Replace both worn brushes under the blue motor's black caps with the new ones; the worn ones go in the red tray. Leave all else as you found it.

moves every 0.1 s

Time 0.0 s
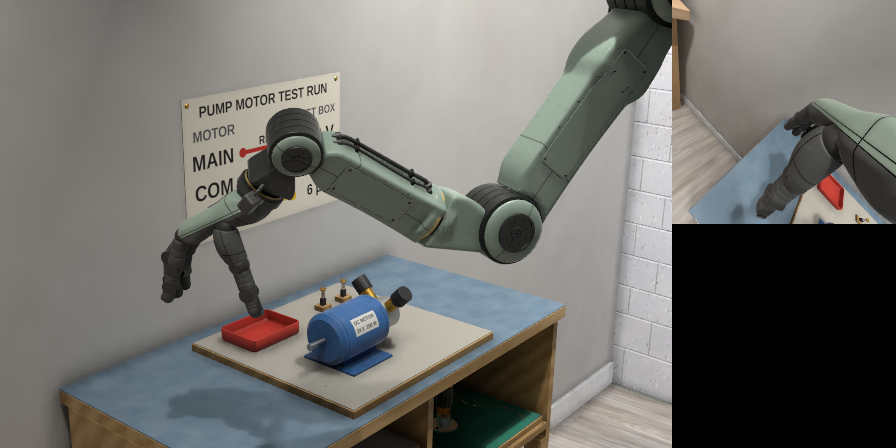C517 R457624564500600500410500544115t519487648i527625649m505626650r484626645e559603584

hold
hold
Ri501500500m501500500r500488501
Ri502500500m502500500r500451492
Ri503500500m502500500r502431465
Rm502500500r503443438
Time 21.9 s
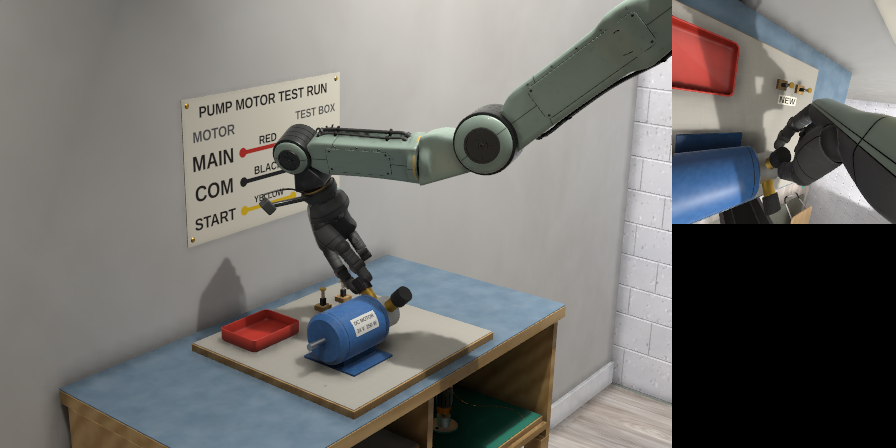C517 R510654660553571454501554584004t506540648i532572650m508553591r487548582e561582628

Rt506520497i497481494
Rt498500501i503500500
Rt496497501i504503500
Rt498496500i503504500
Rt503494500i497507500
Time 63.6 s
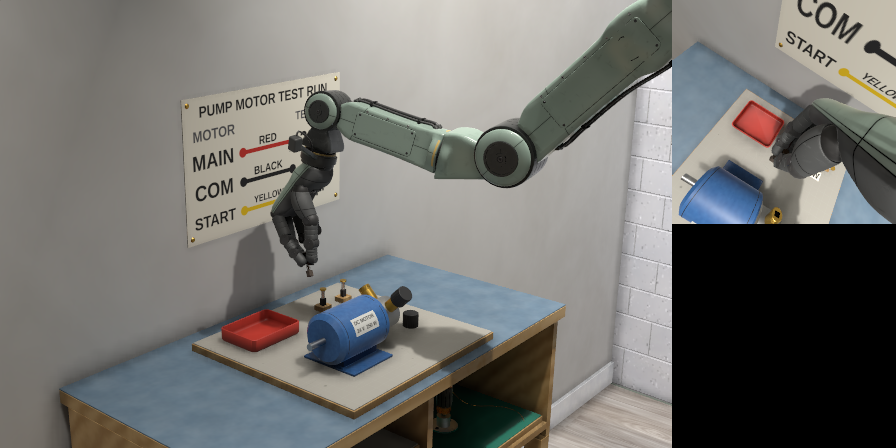C517 R485643662522588457428544553000t519548649i531563650m508562650r487548579e571588633

R464511488504505527500t501504499i499497499m500497499r500500496
R466516489503506526500t500504499
R470518490502506525500r500501497
R474521490501507524500
R478526491501507520500r500501498
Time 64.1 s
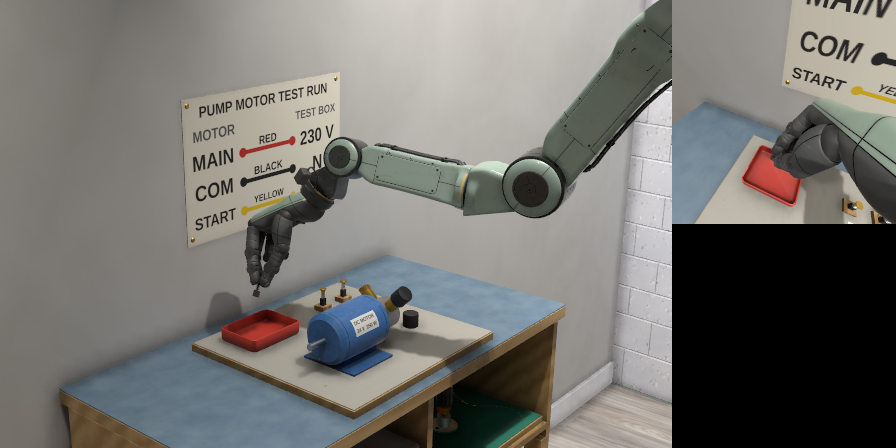C517 R466653656477589461422508562000t519549648i530562650m508561650r487549574e581598625

R483529493501505514500
R491530496501503507500
R497525499
R500514500500501501500
hold
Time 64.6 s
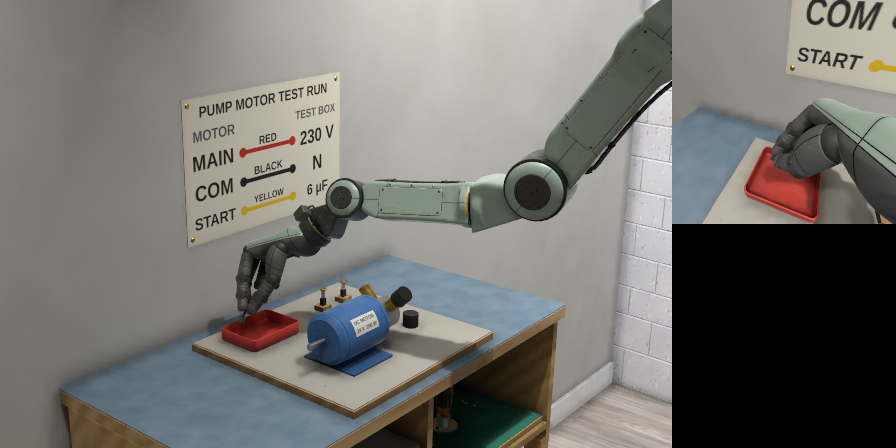C517 R462664655467587462424500565000t519549648i530562650m508561650r487550573e581599623

hold
R501500499
R501502499
R501508500
R503511502
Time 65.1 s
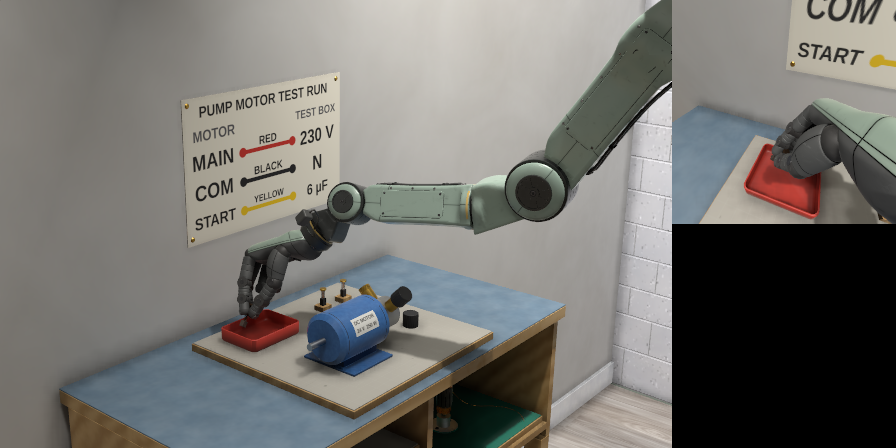C517 R462666655467587462424500565000t519549648i530562650m508561650r487550573e582599623

R506508506
R509505509
R509503511
R508502509
R505501505
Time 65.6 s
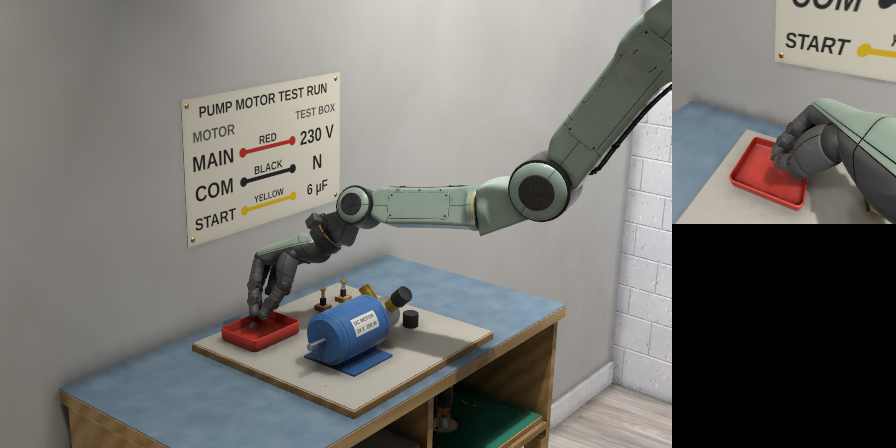C517 R467668660467587462424500565000t519549648i530562650m508561650r487550573e584600624

hold
hold
hold
Rt500501500i500501500m500501500r500500501
Rt500494500i500507500m500508500r500499503
Rt500489500i501515501m500514500r500499506
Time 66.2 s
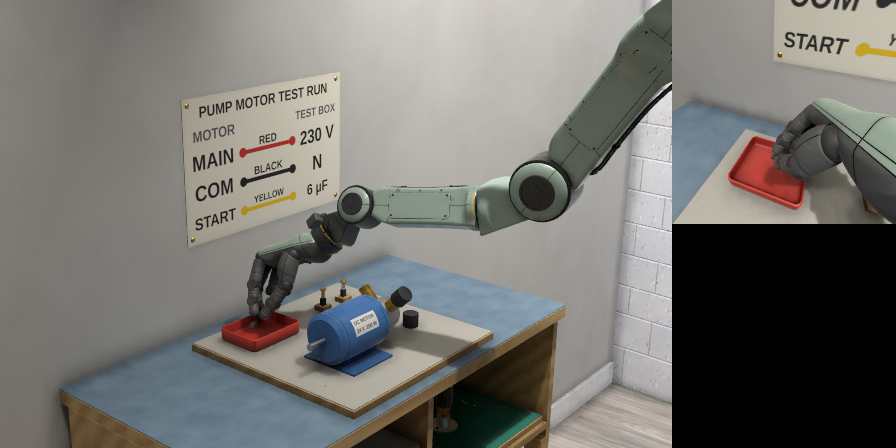C517 R467668660467587462424500565001t519546648i531566650m508566649r487549576e584600624

Rt500488500i501512500m500514500
Ri500509499m500511500
Ri499505499m500506500
hold
hold
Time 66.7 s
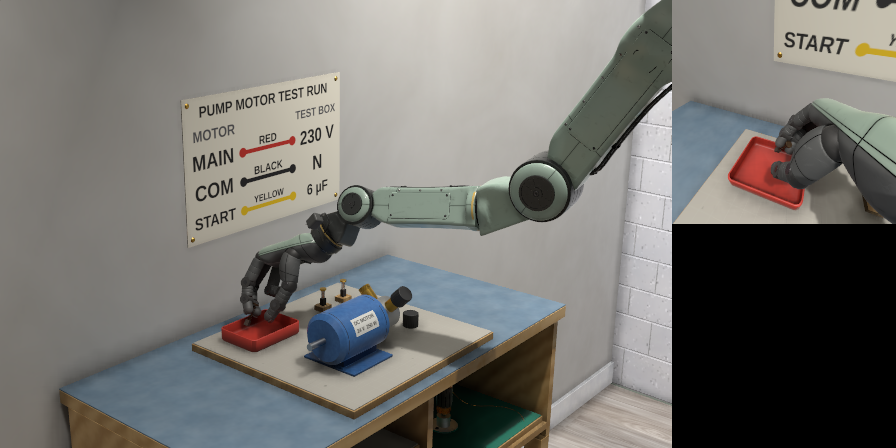C517 R467668660467587462424500565024t520536648i531579650m508579649r487549579e584600624

R503490504m501500501
R508476509i500499500
R508477508i500498500m501499500
R504490503i500497500m500498500
hold
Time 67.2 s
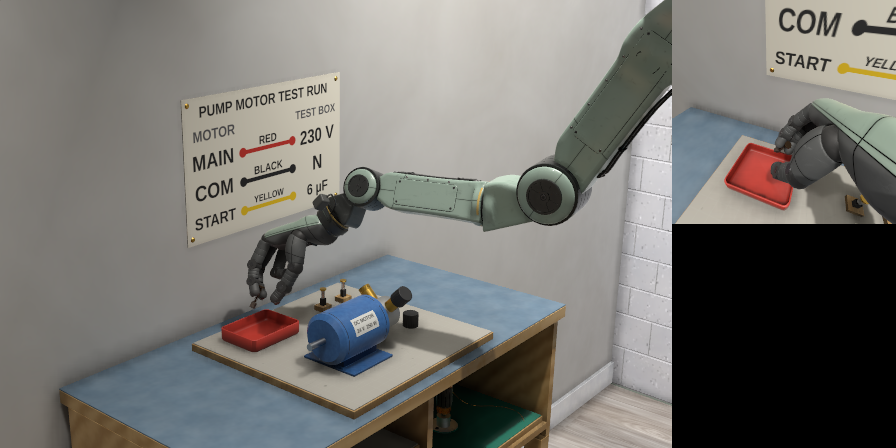C517 R469661663467587462424500566024t520536648i531578650m509578650r487549579e587602624

hold
Ri499498500m500499500
hold
Ri500499500
Rt500498501i500504501m500498499
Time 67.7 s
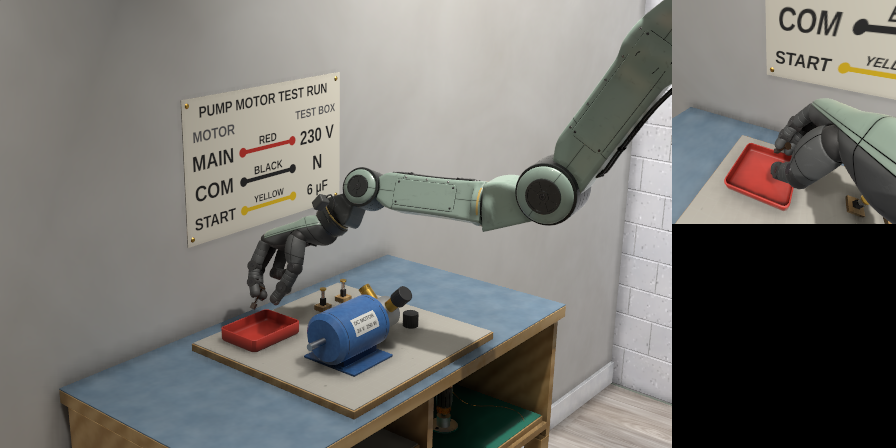C517 R469661663467587462424500565022t519536648i531576650m508576650r487549579e587601624

Rt500486503i500518504m499488489
Rt500469503i498533503m498480471
Rt500460499i494539498m499481456
Rt500467496i490529495m500491456
Rm501496476
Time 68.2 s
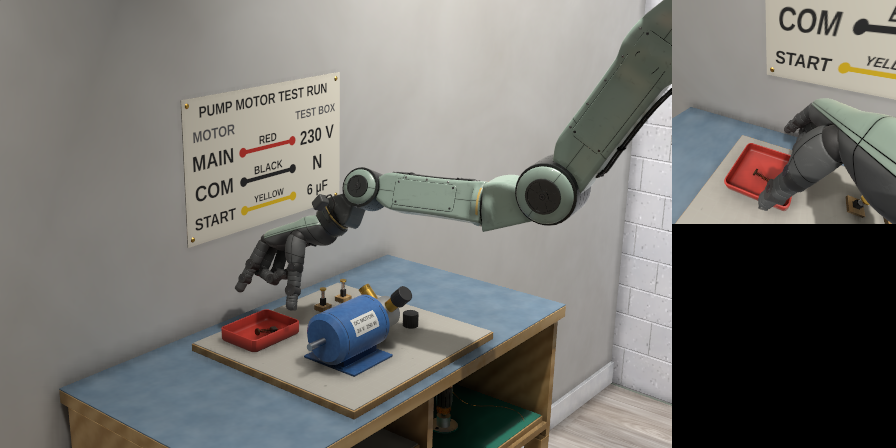C517 R469661663467587462424500565077t519492649i523622650m507553597r487549579e587601624

Ri495505498m501498491
Rm501500495
hold
R505495505502500499500t500508501i500495501
R515486514506499496500t500511501i500492501
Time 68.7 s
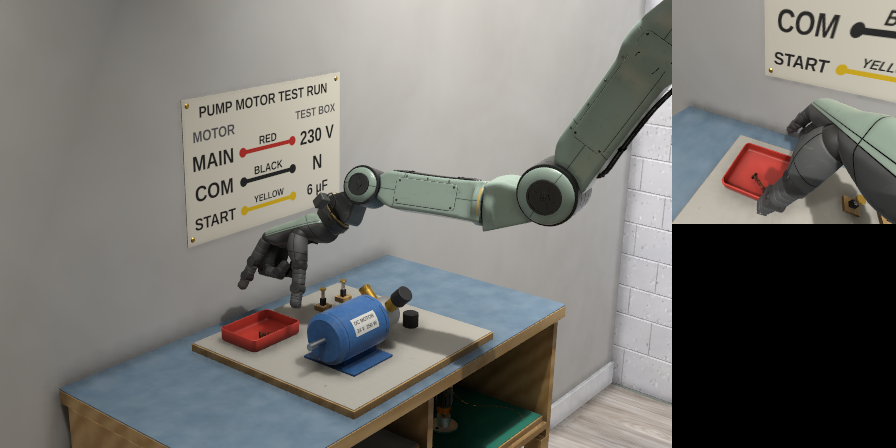C517 R470660664468587463424500565079t520489648i520623649m508553590r487549579e587602624

R522484521509499493500t500513501i500490501
R525489523511499490500t500511500i500490500
R526495525512499489500t500511500i500490500
R527497526512499490500t500511500i500490500
R527499526511500490500t500511500i500490500
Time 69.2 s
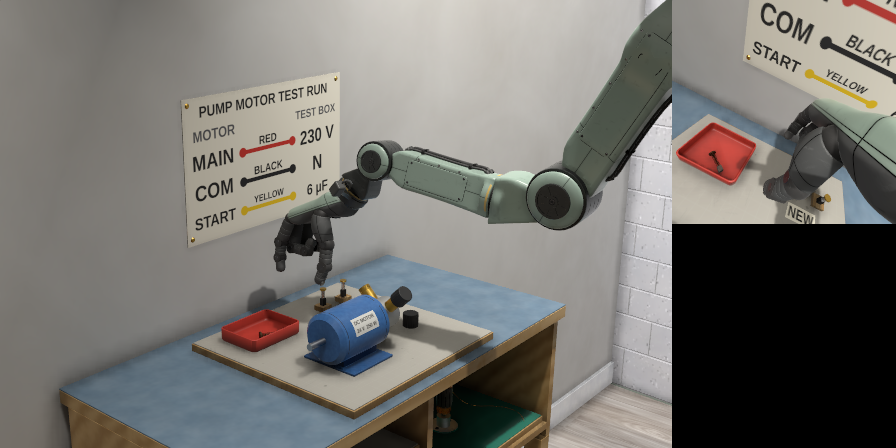C517 R485655679485597484423498564049t520511649i520604650m508553590r487549579e591604625

R526501525511501488500t500511500i500490500
R521508520511501489500t500510500i500490500
R513516512509501491500t500509500i500489500
R506518505506501494500t500509500i500489500
R501509502503501497500t500509500i500489500
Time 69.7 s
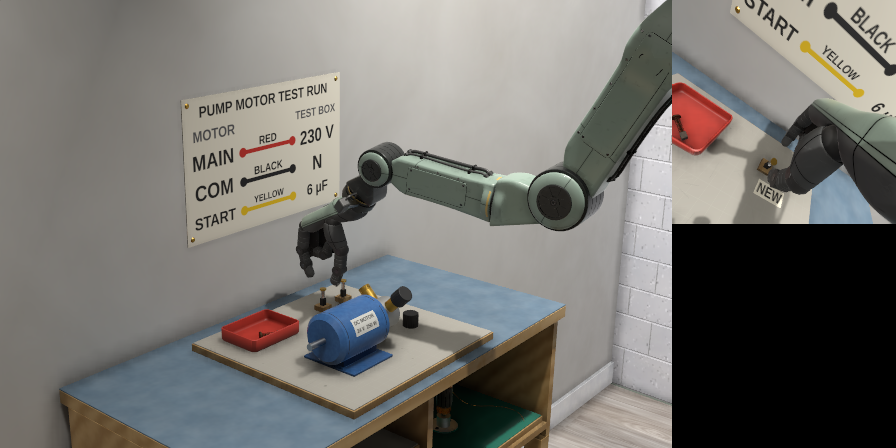C517 R494661688499600499424500565025t519526649i520587650m508553590r487549579e592604624

R500502500t500509500i501489500
Rt500500499i500498500
Rt500503499i500496499m500500497r500500498
Rt500501500i500498500m499500500r500500501
R500505500i500497500m500500501r500500501
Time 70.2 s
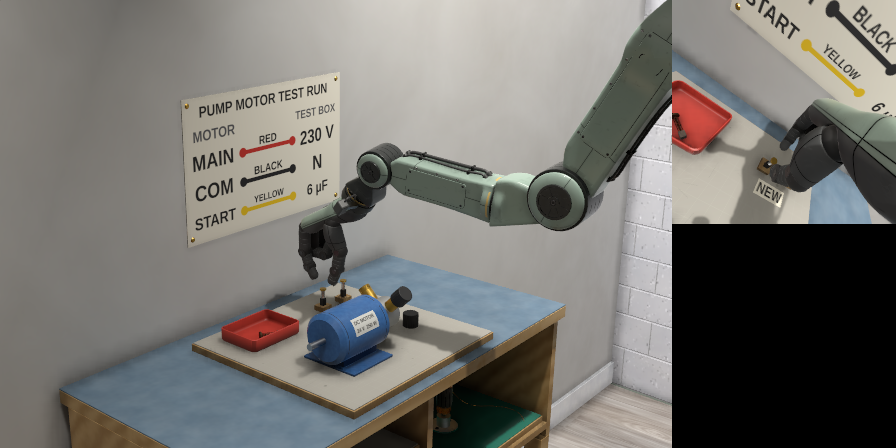C517 R494661688500600500425500566015t519532648i520579650m508553588r487549579e592604624

R500513500t500503501
R501517499t500503500i500497500m500500499r500500499
R501518499t500503499i500497499m500500497r500500497
R500517500t500501500i500499500m500500501r500499500
R500516500i500501500m500500502r500500501
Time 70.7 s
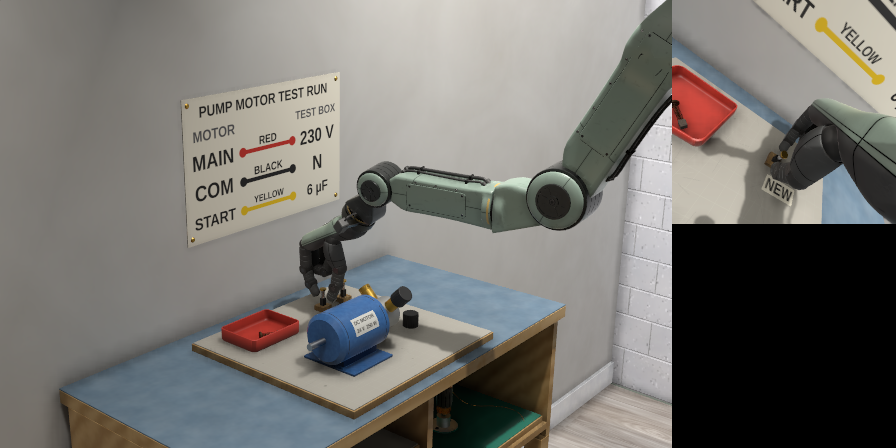C517 R494670687500600500425500566010t520535648i521576649m508553588r487548578e591604624

R500511500
hold
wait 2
Rt500501500i500501501
Rt500504500i500498501
Rt500505500i500496500
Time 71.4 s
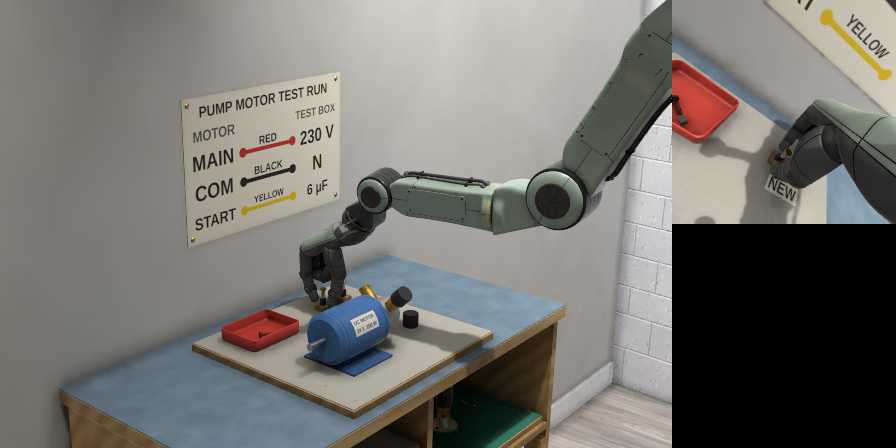C517 R494673687500600500425500566010t520536649i521578651m508553590r487549579e591603625

Rt500505500i501493500
Rt500505500i501494500
Rt500505500i501494500
Rt499505500i500494500
Rt499505500i500494500
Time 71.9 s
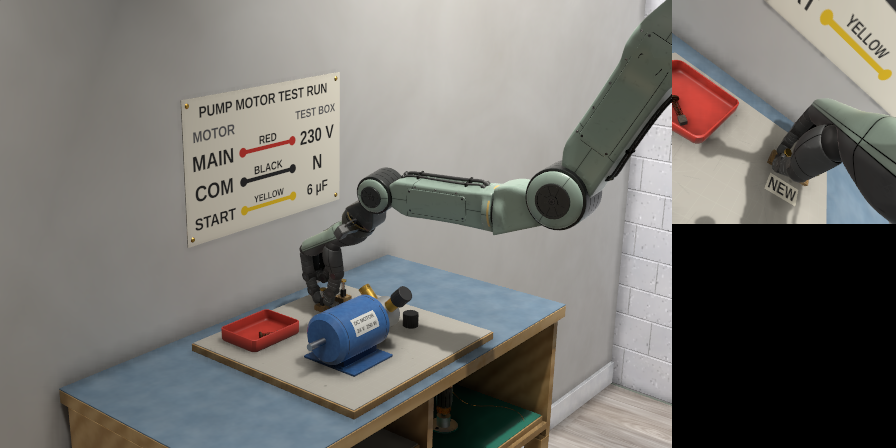C517 R494673687500600500425500566000t520543649i522569651m508553590r487549579e591603625

Rt500501499i500497499
Rt501505498i501494497m500500498r500500498
Rt501507498i501493497m500499496r500500496
R500496500t501508498i501493498
R500489500t501507498m500500496r500500497
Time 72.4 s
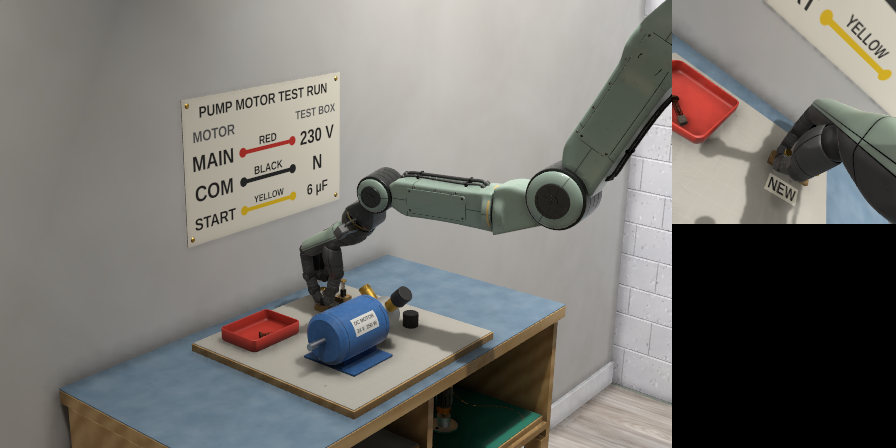C517 R494672687500600500425500566000t519545649i522568650m508552586r487549576e591603624

R501475499m500500496r500500497
R501460498m500500496r500500497
R501457496496500495500m500500496r500501497
R501463495489500488500
R500470493485500484500m500501497r500501497
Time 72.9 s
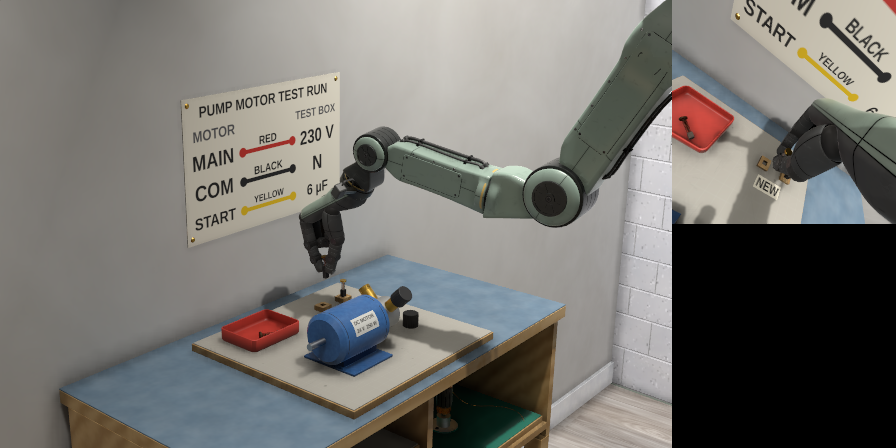C517 R495654685507599493425510565000t519545649i522567651m508552580r487550572e588601626

R501473491483500482500
R503478485482500481500
R505482481482500480500
R506489477483499480500
R507496475483499481500
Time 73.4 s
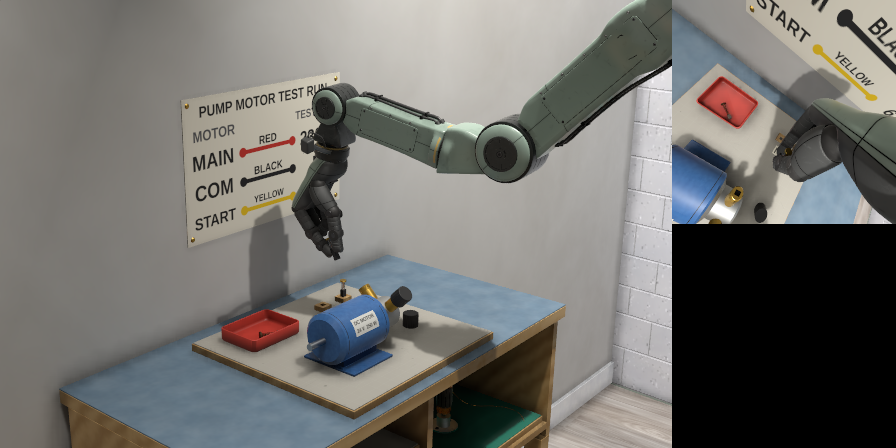C517 R498643677537587467435550557000t519545649i522567651m508553578r487550569e570586637

R510505474486499485500
R513511476492500490500
R515515480497500495500
R513514486
R509510492
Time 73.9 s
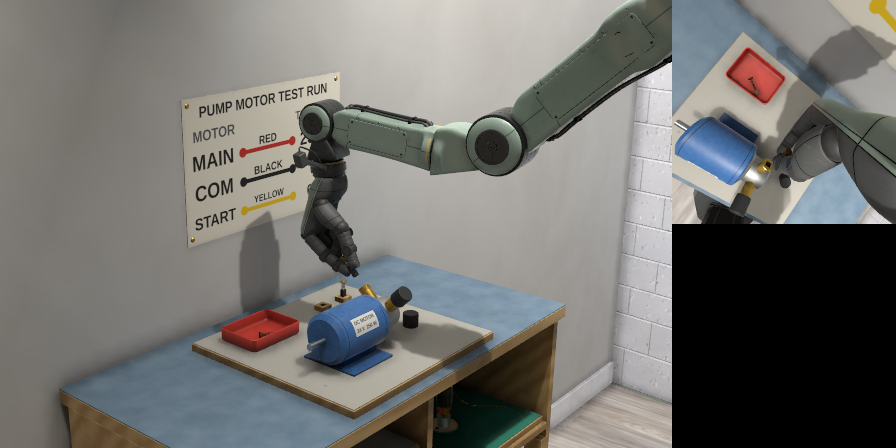C517 R506648664553571454446570547000t519545649i522567651m508553578r487550569e568585636

R503505497499500500500
hold
hold
hold
R502501499
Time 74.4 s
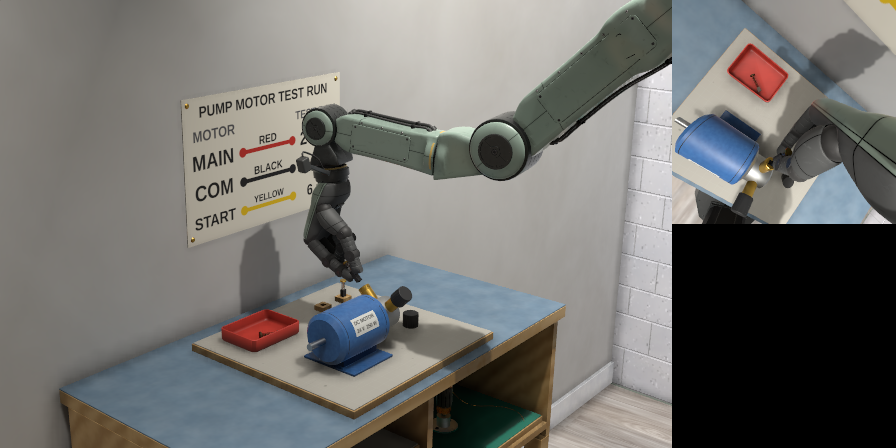C517 R507649663554571454446571546000t519545649i522567651m508553578r487550569e569586635

R503502498
R503503497
R503504497
R503504497
R503503497
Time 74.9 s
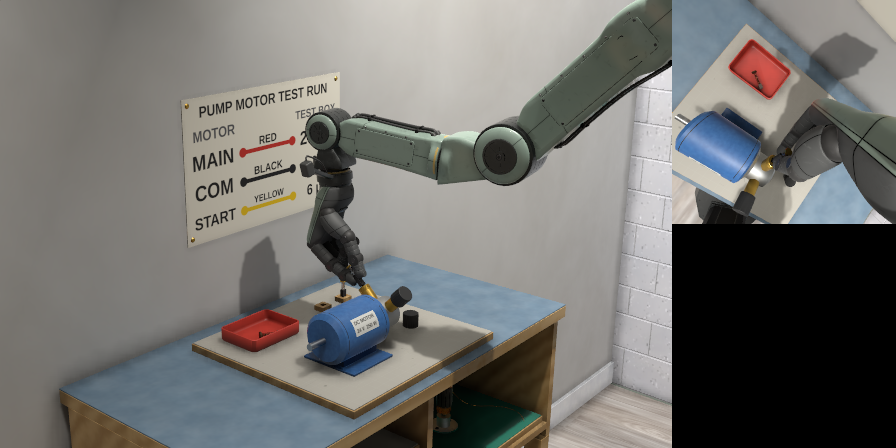C517 R508651662553571454446571546000t519545649i522567651m508553578r487550569e571588634

R503503497
R503504498
R503504498
R503504498
R502502498
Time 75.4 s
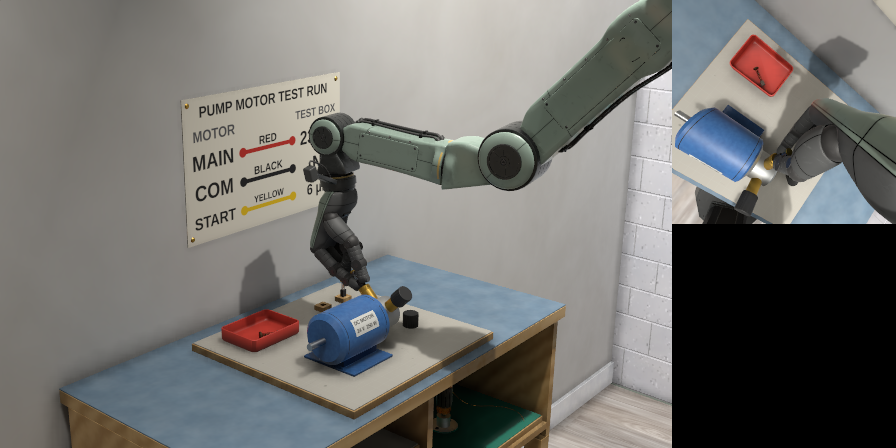C517 R510653660553571454446571546000t520545649i522567651m508553578r487550569e573590633

hold
hold
hold
R500500500t501503499i501496499
Rt500501500i500500501
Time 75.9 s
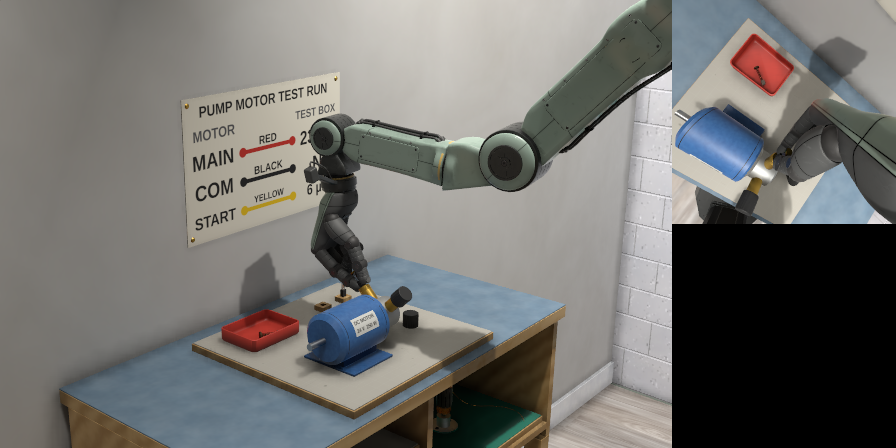C517 R510653660553571454446571546000t520545649i522568651m508553578r487550569e573590633

Rt500499500i500501500
hold
Rt500499500i500501499
Rt500499500
Rt500495500i499506500m500500501r500500501
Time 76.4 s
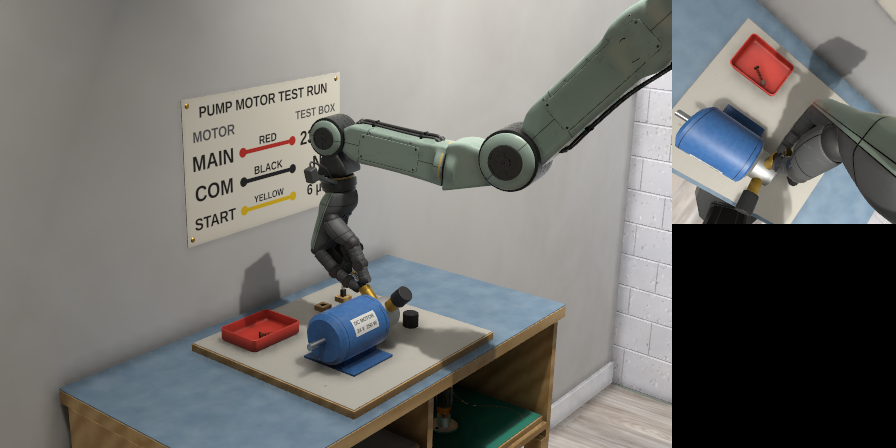C517 R510653660554571454446571546000t519543649i522569651m508553578r487550569e573590633

Rt500492500i499508500m500501504r500499505
Rt500491500i499509500m500501505r500499507
Rt500495500m500501505r500499507
Rr500499505
Rm500500503
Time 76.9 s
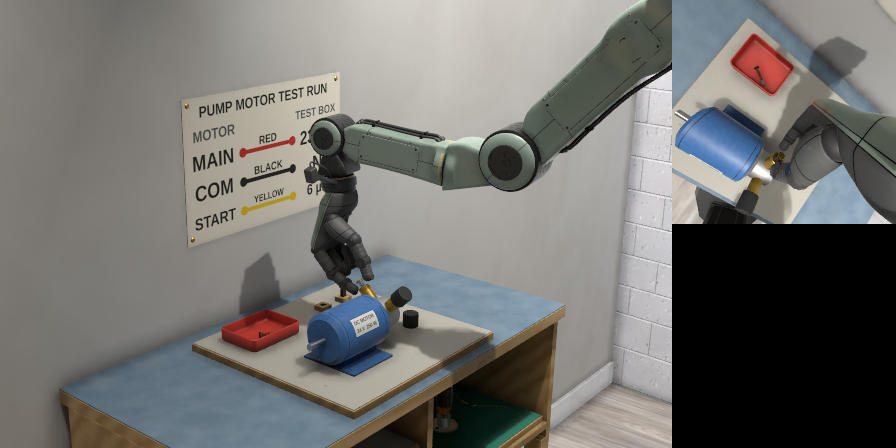C517 R510653660553571454446571546014t519534649i521579651m508554585r487548578e573590633

Ri500500499
Rm500500502r500500501
Rm500500502
Rm500499502
hold
Rm500499501
Rm500499501
R497492506501501500500t500496500i499504500
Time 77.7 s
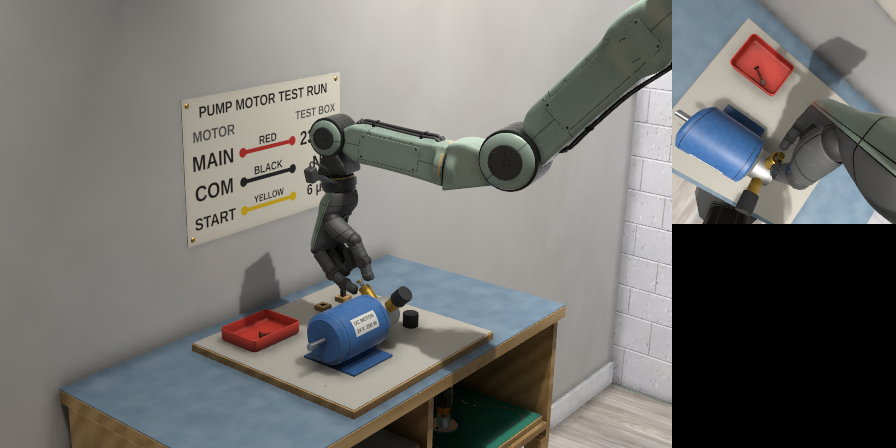C517 R510653660554571454446571546014t519533649i521579650m508553589r487548580e573590633

R491477517501501501500t500493500i499507500
R493474520503500504500
R504484513505500507500t500496500
R515494505507500509500
R518496503508500510500
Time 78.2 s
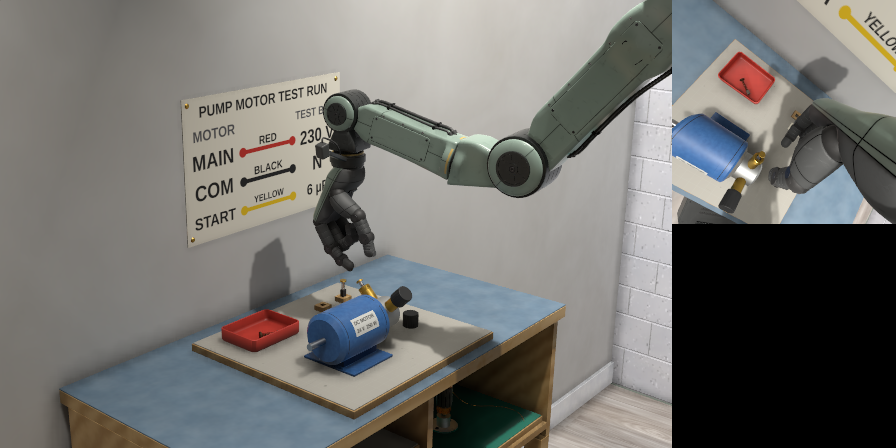C517 R511644668544580460439559552024t519526649i520586650m508552590r487548580e577593633

R520498502508500511500
R523500503509500511500
R526501503510500512500
R527502502511500512500
R529507499513500513500
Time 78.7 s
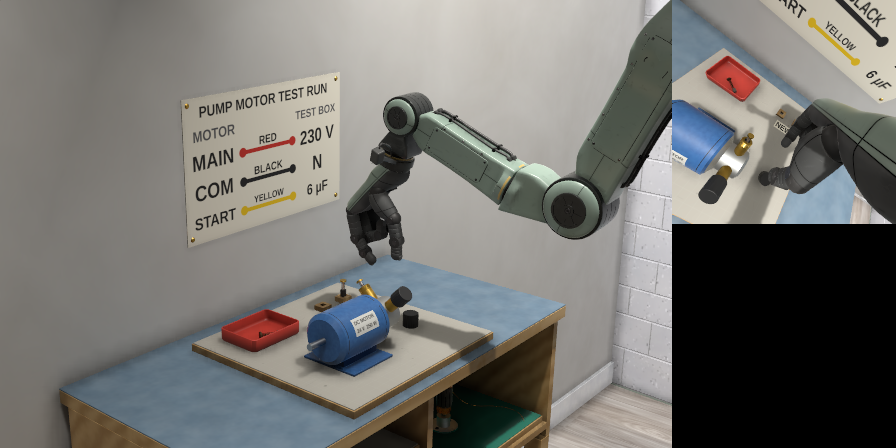C517 R523645670523594477428533561024t519526649i520586650m508552590r487548580e598607622

R529511497514500513500
R526516495513501513500
R522521493513501513500
R519527493512500511500
R512532495507500506500
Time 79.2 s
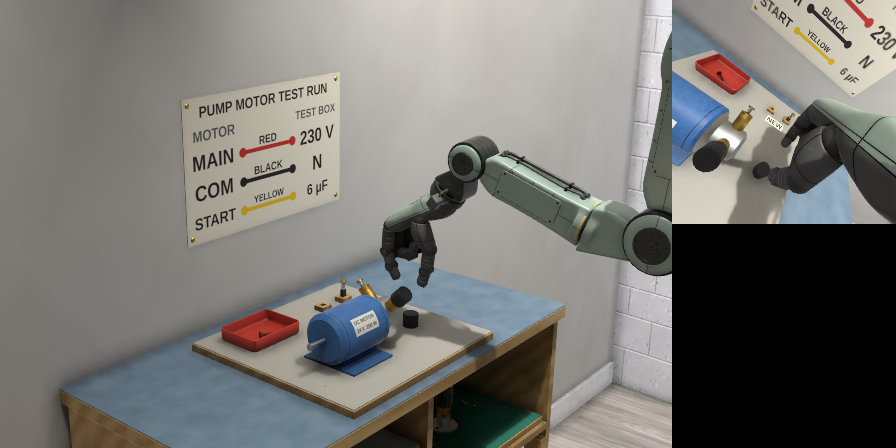C517 R533654669502600498425503566024t519526649i520586650m508552590r487548580e625615603

R506531497
R501519499
R500506500
hold
hold
